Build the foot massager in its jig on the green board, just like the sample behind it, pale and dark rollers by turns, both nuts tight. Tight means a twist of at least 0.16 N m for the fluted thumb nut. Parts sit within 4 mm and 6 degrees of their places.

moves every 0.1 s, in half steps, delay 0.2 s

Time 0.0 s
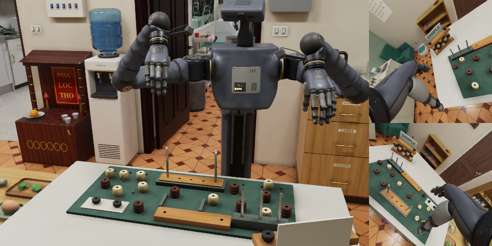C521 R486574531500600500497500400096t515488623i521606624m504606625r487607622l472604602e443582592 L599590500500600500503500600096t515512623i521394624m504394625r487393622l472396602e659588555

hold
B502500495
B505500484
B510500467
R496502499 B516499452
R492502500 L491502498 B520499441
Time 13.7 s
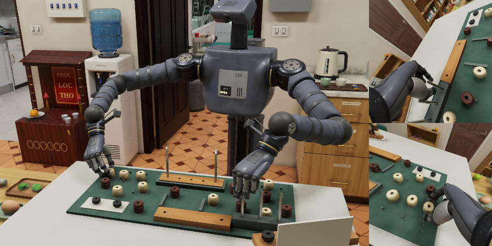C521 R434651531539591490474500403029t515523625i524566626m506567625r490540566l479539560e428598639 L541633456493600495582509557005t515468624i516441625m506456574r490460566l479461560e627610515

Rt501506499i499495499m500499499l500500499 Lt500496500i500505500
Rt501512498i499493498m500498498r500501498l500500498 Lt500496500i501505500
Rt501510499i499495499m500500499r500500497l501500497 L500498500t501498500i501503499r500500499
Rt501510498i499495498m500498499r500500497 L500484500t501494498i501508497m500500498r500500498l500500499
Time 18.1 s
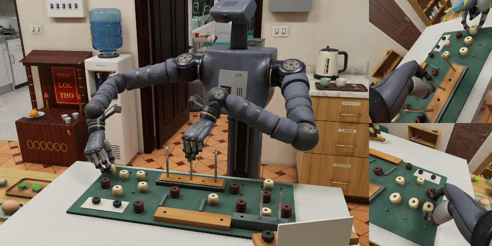C521 R438643530540591490476500403025t515524624i524564626m506565625r490543556l478542551e427596638 L508632515494600494571508570000t515464624i516446625m506455563r490457556l478458551e601616516

R574428480500492500500 Lt501502500i500498500
R572428482500492500500 Lt501503500i500497500
R572426482500492500500 L500496500t500504500i499496500
R572426480500492500500 L500492502i499494500m500501503r500502502l500501502
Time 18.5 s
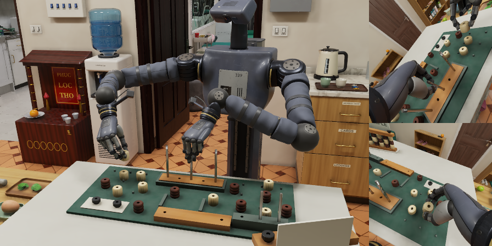C521 R453628526540591492482500402025t515524624i524564626m506565625r490543556l478542551e427591632 L508633515494600494571508570002t515466624i516444625m506455563r490457556l478458551e601616516

R575430480500492498500 L502472502t500506500i499490500m500500504r500501504l500501503
R578436481500492498500 L504452497m500503505r500502507l501502506
R578452481500492500500 L515440481500506500500m500501506l501501503
R572472480500494500500 L532438463500510500500m500499504r500500504
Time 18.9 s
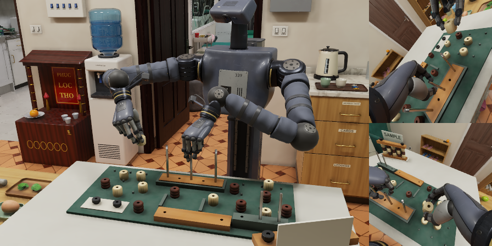C521 R469613522540591495487500401025t515524624i524564626m506565625r490543556l478542551e428588622 L508629516494600494570508570011t515471624i515436625m506456566r490458559l478459553e600613515

R552498486500496500500e508494468 L554454439500514500500m500499504r500500502l500500502e566468483
R529518492 L569474422500518500500r500500502
R510520498500498500500 L573484415500518500500m500500502
R502514500 L573492415500518500500m500500502r500500502l500500502
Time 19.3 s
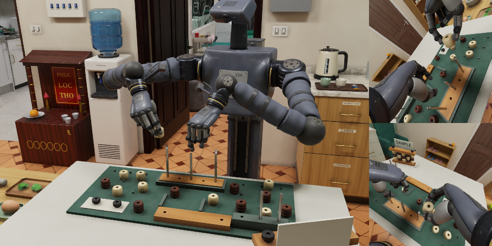C521 R482609519540591496491500400025t515524624i524564626m506565625r490543556l478542551e430586615 L516618506494600494576508564014t516473624i515432625m507456572r490459564l478460556e612607512

R498506500 L571494415500518502500r500501501
L573496415500518502500r500501501
L575500414500518500500l501500501
L573500415500518500500
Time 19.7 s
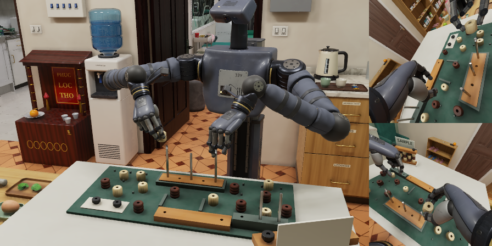C521 R483611519540591497492500400025t515524624i524564626m506565625r490543556l478542551e430587615 L532616487493600495584509553014t515474624i515432625m507457574r490459566l478460559e629605514

L571502415500520500500
L573504415500520500500
L573508415500518500500
L570512417500518500500
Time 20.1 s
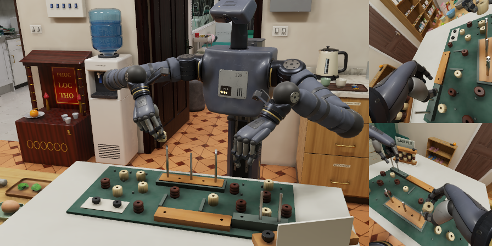C521 R483611519540591496492500400025t515524624i524564626m506565625r490543556l478542551e430587615 L548616469492600497591508540014t515474624i515432625m507457574r490460566l479460559e637603515

L558518432498516500500
R500500500 L543522449498512498500
L527522470498508498500
L512518488
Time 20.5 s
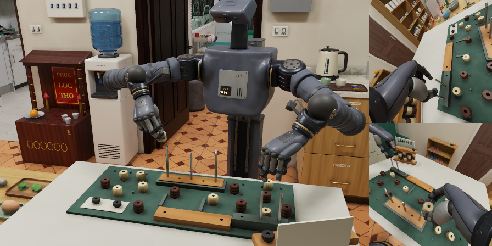C521 R483611519540591497492500400025t515524624i524564626m506565625r490543556l478542551e430587615 L562619453491600498595509529014t515474624i515432625m507457574r490460566l479460559e636602515

L503512495500502500500
hold
L500500500
hold
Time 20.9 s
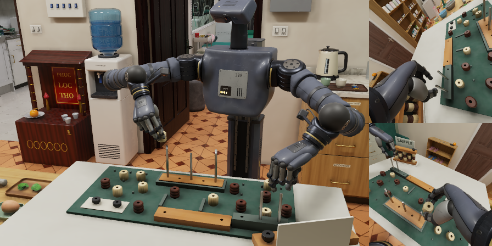C521 R483611519540591497492500400025t515524624i524564626m506565625r490543556l478542551e430587615 L565623450491600498596509526014t515474624i515432625m507457574r490460566l479460559e635602515

R502500502
R507506503 L500510502
R513512506 L500520502
R518516507 L500530502
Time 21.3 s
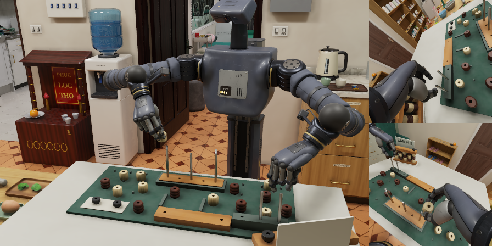C521 R483612519540591496492500400025t515524624i524564626m506565625r490543556l478542551e430588615 L565623450491600498596509526014t515474624i515432625m507457574r490460566l479460559e636603515

R516518507 L500534502
R511514506 L500532502
R503510504t503512498i498491498 L500524500t500497501i500504500
R500510500 L500518500500500498500i500505500
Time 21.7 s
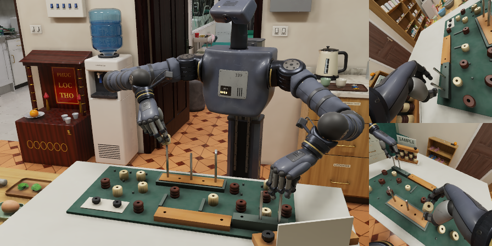C521 R486615521540591496492500400025t515524624i524564626m506565625r490543556l478542551e430589616 L565630450491600498596509526014t515474624i515432625m507457574r490460566l479460559e636606516

R500512500 L500512500t499496500i500505500
R500512500 Lt499495500i500505500
R500510500 Lt500495500i501505500
Lt500495500i501505500
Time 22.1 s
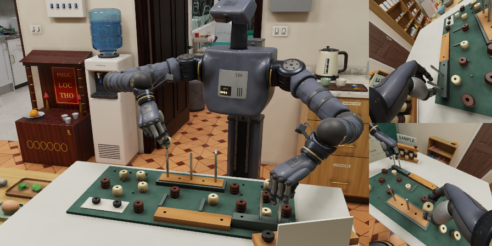C521 R486617521540591497492500400025t516524625i524564626m506565625r490543556l478542551e430590616 L565633450492600498596508526007t515469624i515438626m507457574r490460566l479460559e636607516

Lt500495500i501505500
Lt500495500i500505500
Lt500495500i500505500
Lt500497499i500503499
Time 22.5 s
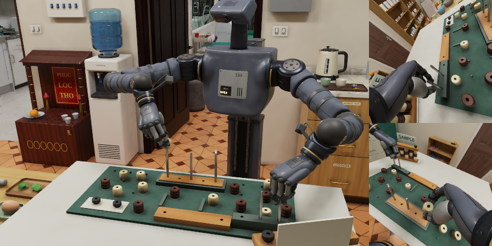C521 R486618521540591496492500400025t516524625i524564626m506565625r490543556l478542551e430590616 L565633450492600498596508526000t515464625i516443626m507457574r490460566l479460559e636607516

Rt501512497i499491497 Lt501493497i502507497m500500499r500500498l500500499
Lt501489496i502511495m500500497r500500497l500500497
Lt501488496i502511496
R500502502 L500496502i501511496m500500497r500500497l501500497
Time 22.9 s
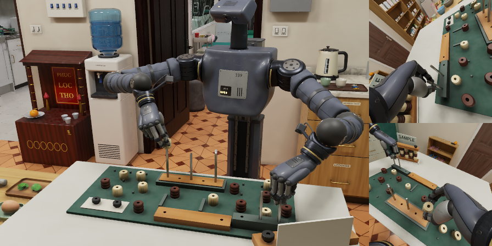C521 R486618521540591497492500400025t515524624i524564626m506565625r490543556l478542551e430590616 L565633450492600498596508526000t515463624i517445625m507456573r490460564l479460558e636607516

R500514502 L500482502m500500497r500500497l501499498e506488499
R500530500 L500464500m500500497l501499498
R500548500 L494440503500496500500m500500497r500500497l500500498
R500564500 L486424513500492500500
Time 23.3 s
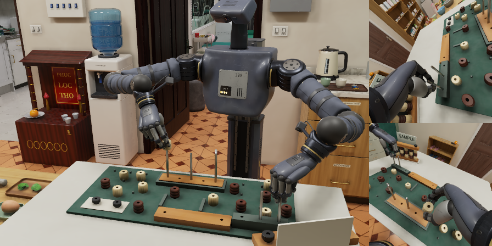C521 R487621521540591497492500400025t515524624i524564626m506565625r490543556l478542551e430592616 L565629450492600498596508526000t515463624i516445625m507456569r490460561l479460555e637605516

R500578502 L468422535500488500500i502511496m500500497r500499497l500500498
R500584502e503526507 L448432557500486500500
R500572500 L432454570500484500500
R500554500 L425472575500484500500m500499497r500499498l500499498
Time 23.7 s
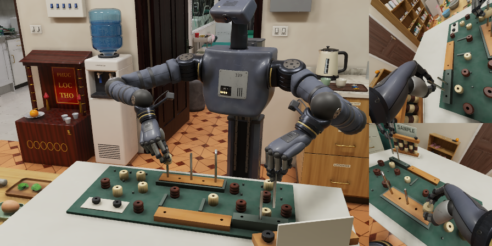C521 R487637521540591497492500400025t515524624i524564626m506565625r490543556l478542551e431598618 L558614457492600497594508534000t515463624i516445625m507456566r490459558l479460553e636600514

R500534500 L422488580500484500500
R500520500t501509498i499494498m500498499 L422494580500484500500
R500508500t500503500i500498500m500499500 L422498580500484502500r499498499
R500504500t500499500i500501500m500501500 L422502580500484502500
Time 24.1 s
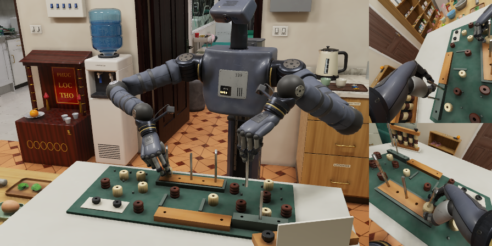C521 R487646521540591497492500400026t515524624i524564626m506565625r490543556l478542551e431601618 L542610474493600496589508545000t515463624i516445625m507455563r490459556l478459551e631601513

Rt500498500i500502500m500502500 L422506582502484500500e441500489
Rt500497500i500503500m500504500 L422508582502484500500
R500498502t500496500i500504500m500505500 L422508580500484500500
R500492502t500497500i500507500m500505500r500499502l500499501 L422512580500484500500
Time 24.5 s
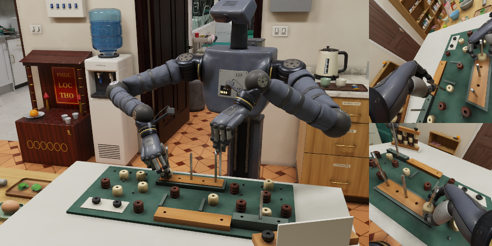C521 R487646520540591497492500400030t515521624i524566626m506567625r490543556l478542551e431601618 L524611491493600495583508556000t515463624i516445625m507455563r490457556l478459551e619602511

R500472500t500493500i500511500m500509500r500500504l501498505 L422514580500484500500
R494456501501502504500t500496500m500508500r500499504l500499504 L423516578500486500500
R467452506500506512500r500497504l500499503 L430520572500486500500
R438460514502508522500i499502499r500497504l500500502 L441524562500486500500
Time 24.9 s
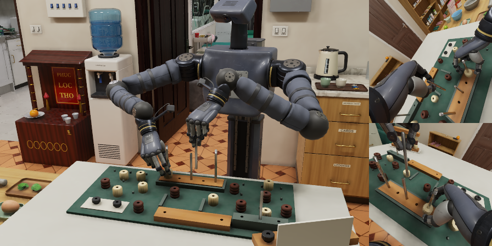C521 R486641521539592496491500400046t514515625i524577626m506576625r490543560l478540555e431599618 L507614508494600495576508565000t515463624i516445625m507455563r490457556l478459551e600603511

R414478516505512528500r500499504 L458526545500490500500
R404494518505512528500r500501504l501500502 L476528525500494500500
R402506519506512529500r500500502 L491522508
R406512518506512529500r500500502l500500502e493482526 L498514502
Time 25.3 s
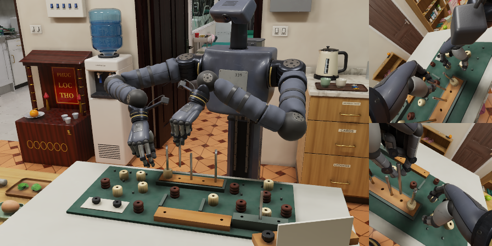C521 R468636524522597496483500401049t515515625i523579625m506578625r490540564l478540557e428594623 L498620518494600494570508571000t515463624i516445625m507455563r490457556l478459551e588606514

R421518515504510524500l500500502
R441522511506508519500
R467524506505506513500 L502500500
R486520503501504508500l501499501
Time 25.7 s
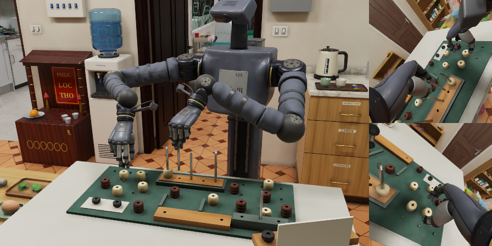C521 R450640527504600499476500403049t514515625i523579625m506578625r490540566l478540559e427592628 L497622518494600494570508571000t515463624i516445625m507455563r490457556l478459551e588607515

hold
R500502500500500502500
hold
hold
